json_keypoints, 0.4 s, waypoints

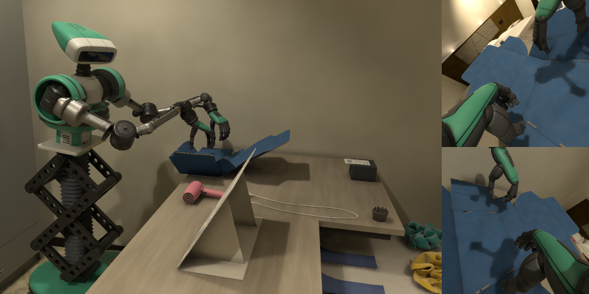R 535 163 933, -2 0 -100, 75 66 -2, 75, tips 15 2 124, 21 92 125, 4 92 125, -12 93 121, -28 94 107. L 573 384 923, 4 -2 -100, -82 57 -5, 37, tips 15 -22 124, 21 -72 125, 4 -75 125, -12 -75 122, -28 -77 110. Base. Camera 985 -1706 1462, -18 95 -27, 98 19 3
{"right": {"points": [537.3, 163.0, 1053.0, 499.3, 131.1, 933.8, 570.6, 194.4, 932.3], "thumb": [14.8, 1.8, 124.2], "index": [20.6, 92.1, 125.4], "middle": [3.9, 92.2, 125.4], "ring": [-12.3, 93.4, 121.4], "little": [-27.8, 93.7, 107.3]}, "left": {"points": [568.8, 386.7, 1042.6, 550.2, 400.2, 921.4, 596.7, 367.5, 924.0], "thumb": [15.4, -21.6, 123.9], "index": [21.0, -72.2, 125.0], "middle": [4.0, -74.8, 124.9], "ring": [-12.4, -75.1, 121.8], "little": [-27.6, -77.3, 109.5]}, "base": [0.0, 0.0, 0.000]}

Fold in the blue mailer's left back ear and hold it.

{"right": {"points": [549.6, 170.2, 963.0, 512.2, 139.5, 843.2, 585.1, 201.6, 842.8], "thumb": [14.9, 1.2, 124.1], "middle": [3.9, 91.7, 125.4], "ring": [-12.3, 93.5, 121.4]}, "left": {"points": [595.4, 423.3, 1052.1, 577.8, 427.4, 929.8, 635.9, 414.7, 935.6], "thumb": [14.6, -19.4, 124.6], "index": [21.0, -74.2, 125.5], "middle": [3.9, -73.6, 124.8], "ring": [-12.4, -75.0, 121.7], "little": [-27.5, -77.8, 109.4]}}
